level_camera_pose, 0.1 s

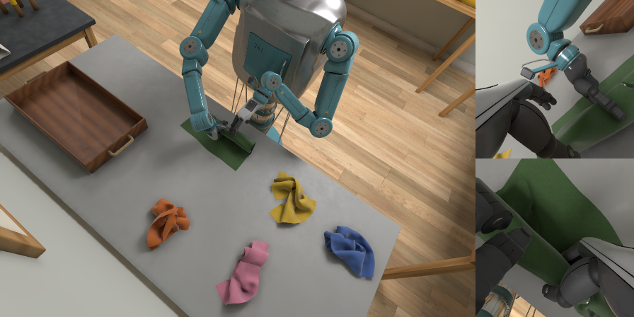R 57 955 684, 56 36 75, -22 93 -29, 9, tips 15 34 123, 21 59 125, 4 58 123. L 115 877 628, -10 99 -13, 63 16 76, 86, tips 15 4 124, 21 -97 126, 4 -97 126. Base. Camera 1792, 10 87 48, 99 -12 0
R514739421556536575478593471009t500500500i500500500m500500500 L529719407490599487563516576086t500500500i500500500m500500500 B500500500

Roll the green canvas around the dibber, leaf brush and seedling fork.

R514739421555537574478593470000t501508498i500494498 L526723410489598485559518579085t500499500i500501500
